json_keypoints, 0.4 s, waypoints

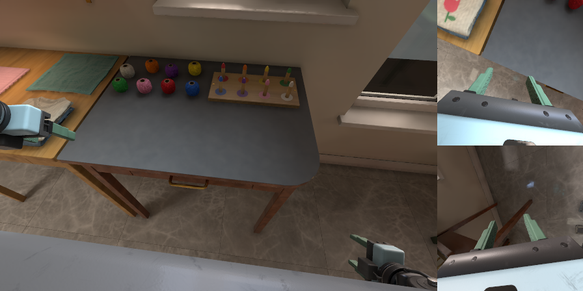R 317 -353 657, 51 1 -86, -86 1 -51, 57. L 425 418 909, 40 9 -91, 19 -98 -1, 72. Base. Head 7 54. Camera 202 9 1252, 58 7 -81, 12 -99 0
{"right": {"points": [255.8, -354.0, 760.1, 350.4, -353.7, 676.8, 283.9, -352.6, 637.1]}, "left": {"points": [377.1, 407.3, 1018.5, 433.9, 372.9, 908.5, 416.0, 462.9, 909.4]}, "base": [0.0, 0.0, 0.000], "head": [0.120, 0.950]}

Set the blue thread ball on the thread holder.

{"right": {"points": [253.4, -376.1, 759.7, 346.7, -376.1, 674.2, 276.4, -375.2, 635.3]}, "left": {"points": [375.5, 410.6, 1021.2, 438.3, 380.4, 913.2, 411.7, 468.3, 912.2]}, "base": [0.0, 0.1, 0.000]}
